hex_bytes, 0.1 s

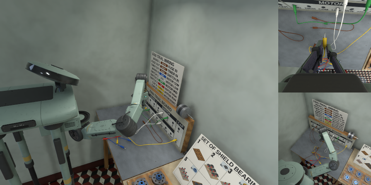R 71 654 1018, 11 99 6, 46 0 -89, 11. Base. Camera 867, 3 46 89, 100 -7 0

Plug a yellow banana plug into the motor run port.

800800800800800800FFF800800800
